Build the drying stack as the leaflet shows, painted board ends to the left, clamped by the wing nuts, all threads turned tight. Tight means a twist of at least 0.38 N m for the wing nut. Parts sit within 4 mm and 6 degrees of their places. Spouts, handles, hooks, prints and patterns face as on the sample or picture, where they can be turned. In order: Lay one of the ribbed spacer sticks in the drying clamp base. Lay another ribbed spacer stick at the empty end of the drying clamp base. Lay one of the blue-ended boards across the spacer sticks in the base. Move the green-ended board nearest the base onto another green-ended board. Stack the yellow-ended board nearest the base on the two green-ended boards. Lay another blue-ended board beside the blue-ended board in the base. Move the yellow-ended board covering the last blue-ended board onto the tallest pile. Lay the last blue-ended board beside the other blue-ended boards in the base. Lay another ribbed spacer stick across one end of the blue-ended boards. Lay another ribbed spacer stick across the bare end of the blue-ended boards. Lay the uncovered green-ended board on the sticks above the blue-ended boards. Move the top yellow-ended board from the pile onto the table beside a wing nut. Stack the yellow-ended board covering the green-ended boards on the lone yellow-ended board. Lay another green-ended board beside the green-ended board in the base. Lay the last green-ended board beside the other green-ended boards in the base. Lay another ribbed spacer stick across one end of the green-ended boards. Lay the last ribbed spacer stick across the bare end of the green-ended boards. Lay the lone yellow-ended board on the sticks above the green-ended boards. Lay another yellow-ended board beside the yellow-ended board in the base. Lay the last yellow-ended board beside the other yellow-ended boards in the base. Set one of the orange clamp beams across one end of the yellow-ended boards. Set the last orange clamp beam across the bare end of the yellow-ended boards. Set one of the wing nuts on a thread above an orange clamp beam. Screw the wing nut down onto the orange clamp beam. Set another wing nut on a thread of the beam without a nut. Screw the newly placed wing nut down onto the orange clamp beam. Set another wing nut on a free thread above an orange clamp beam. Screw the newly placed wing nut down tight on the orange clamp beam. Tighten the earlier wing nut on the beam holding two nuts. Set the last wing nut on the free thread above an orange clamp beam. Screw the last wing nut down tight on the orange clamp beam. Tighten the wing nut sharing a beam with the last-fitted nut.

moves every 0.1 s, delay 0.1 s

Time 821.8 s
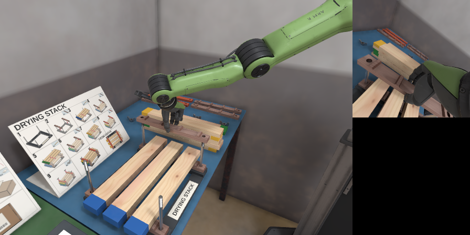C529 R497608421499600501545499589026t516526624i524567626m507567625r490543555e557538404

hold
hold
R501500500
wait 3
R500501500
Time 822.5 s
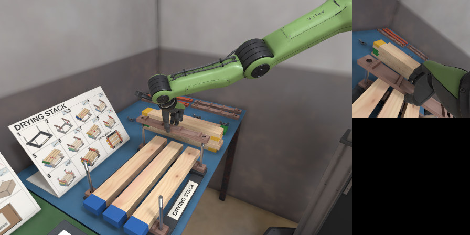C529 R497609421499600501545500589026t516526624i524567626m507567625r490543555e557538404

R500507500e499507500
R500514499e500516500
R500522499e500521499
R500526500e499521498
